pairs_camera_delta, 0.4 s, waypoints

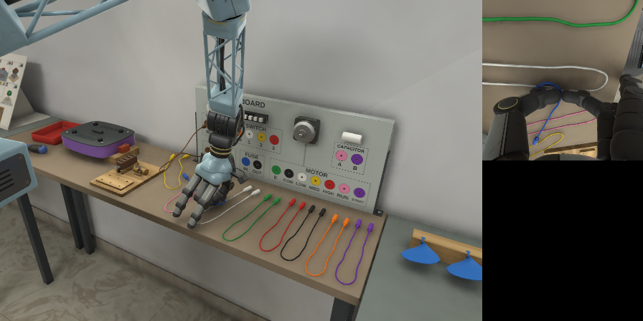R -89 133 1034, -18 87 46, -63 26 -73, 0, tips 0 -15 156, 30 109 170, 0 8 158, -30 108 169. Camera 601, 2 -89 -45

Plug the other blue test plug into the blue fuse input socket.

position x=+0 y=+0 z=+0 rotation rx=+0.1 ry=+0.1 rz=-0.1 grip=+41 thumb thumb_x=+0 thumb_y=-18 thumb_z=+2 index index_x=+0 index_y=+16 index_z=-12 middle middle_x=+0 middle_y=+23 middle_z=+2 ring ring_x=+0 ring_y=+17 ring_z=-12
